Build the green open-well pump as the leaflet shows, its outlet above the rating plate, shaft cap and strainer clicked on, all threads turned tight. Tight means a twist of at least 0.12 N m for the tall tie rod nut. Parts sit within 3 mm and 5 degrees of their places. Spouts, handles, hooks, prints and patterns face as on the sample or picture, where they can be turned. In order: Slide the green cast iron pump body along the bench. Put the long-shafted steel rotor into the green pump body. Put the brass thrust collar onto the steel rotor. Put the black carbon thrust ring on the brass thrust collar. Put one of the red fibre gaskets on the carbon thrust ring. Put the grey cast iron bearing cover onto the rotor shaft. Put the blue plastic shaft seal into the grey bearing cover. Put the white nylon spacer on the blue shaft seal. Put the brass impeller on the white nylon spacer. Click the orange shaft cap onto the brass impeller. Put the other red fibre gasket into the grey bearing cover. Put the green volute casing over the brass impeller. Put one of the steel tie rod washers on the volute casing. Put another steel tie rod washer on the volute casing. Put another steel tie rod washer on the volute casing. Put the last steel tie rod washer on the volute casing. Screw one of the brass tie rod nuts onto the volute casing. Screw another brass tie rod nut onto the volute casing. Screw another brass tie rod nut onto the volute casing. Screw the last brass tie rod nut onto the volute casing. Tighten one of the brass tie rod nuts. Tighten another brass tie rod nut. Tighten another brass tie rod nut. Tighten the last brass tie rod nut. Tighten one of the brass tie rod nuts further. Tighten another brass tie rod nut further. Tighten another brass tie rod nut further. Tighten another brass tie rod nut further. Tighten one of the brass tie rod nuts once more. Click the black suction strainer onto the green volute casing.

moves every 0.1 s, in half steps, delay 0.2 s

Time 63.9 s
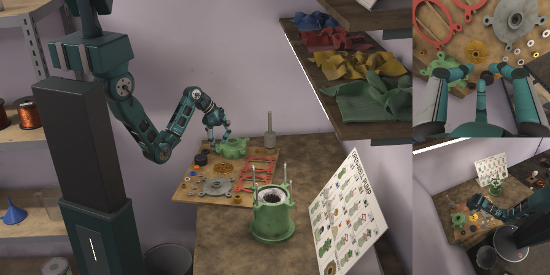C528 R494721651505600502401505488033t500475652i522513652m478512652e435704609

R586454544501494493500
R588456545501496493500
R586458546503496492500
R586460546501494490500
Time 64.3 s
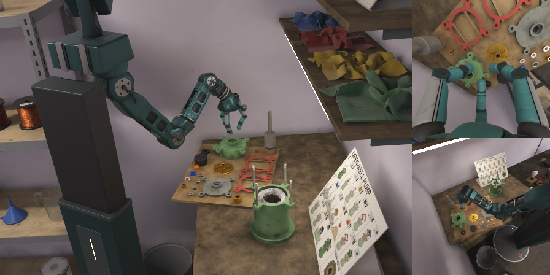C528 R512711661509600502402509485033t500475652i522513652m478512652e448694619

R589462546501494490500
R589464546503494492500
R591466548503494492500
R589470546503496492500
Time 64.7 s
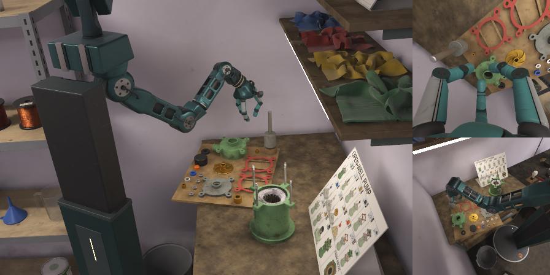C528 R530702671514599503403514481033t500475652i522513652m478512652e460682627

R578482541501496493500
R565494534501496493500
R541510524
R520520511501498496500
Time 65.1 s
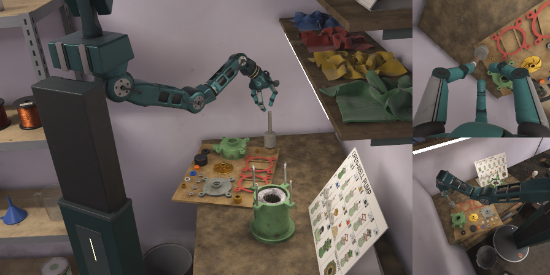C528 R548697680518598504404518478033t500475652i522513652m478512652e471665633

R506518506
hold
hold
hold
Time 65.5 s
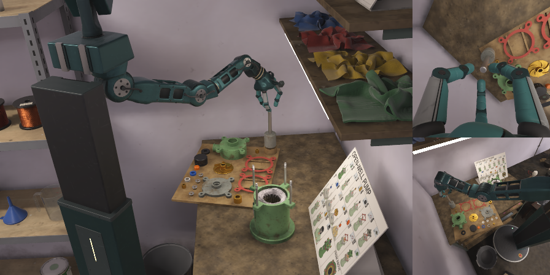C528 R552700683520598505405520477033t500475652i522513652m478512652e473658635

hold
hold
hold
R499516499
R497534497
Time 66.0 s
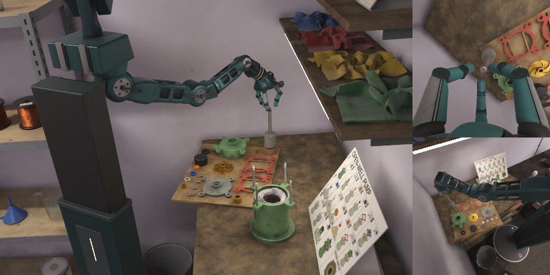C528 R552700683520598505405521477033t500475652i522513652m478512652e473659635

R499546499
R500546500
R500544500
R500536500
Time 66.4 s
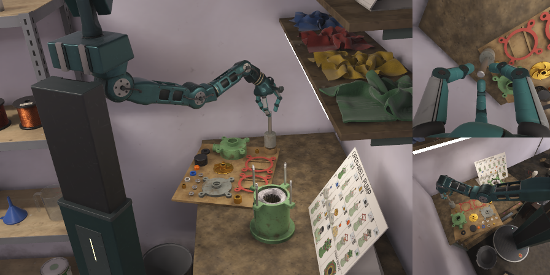C528 R552708682520598505405521477033t500475652i522513652m478512652e472661634

R500526500
R500516500
R499508501
hold
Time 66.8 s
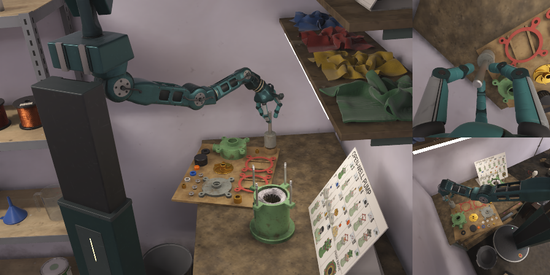C528 R552714682520598505405521477033t500475652i522513652m478512652e472661634

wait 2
Rt500504500i496498500m504497500
hold
Rt500504500i496498500m504497500
Rt500504500i496498500m505497500
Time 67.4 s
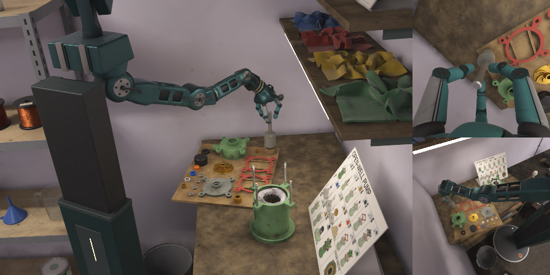C528 R552715682520598505405521477029t500478652i520512652m480511653e472662634

Rt500504500i496498500
Rt500504500i496498500m505497500
Rt500504500i496498500m505497500
Rt500504500i496498500m500500499
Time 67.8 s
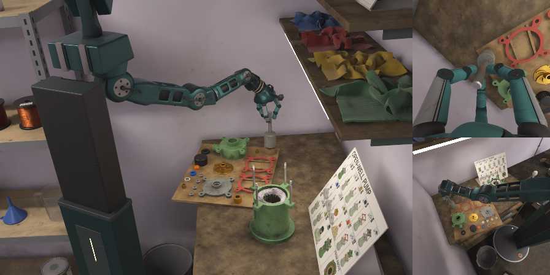C528 R552715682520598505405521477019t500483652i516509652m485509653e472662634

Rt500499500i496498500
Rt500501500i499500500m503498499
Rt500515492i482490488m522487487
Rt500529482i468481472m536479471
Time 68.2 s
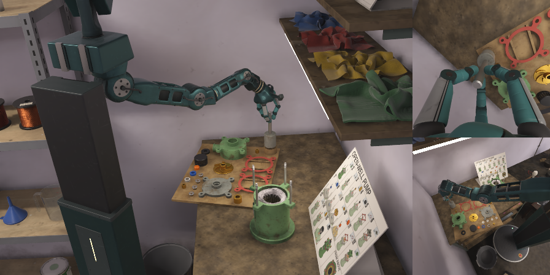C528 R552714683520598505405521477015t500485653i513507653m486508653e472662634

Rt500533477i463478464m540477463
Rt500532477m540477462
Rt500530479i466481469m538478466
Rt500526483i470483475m534480472
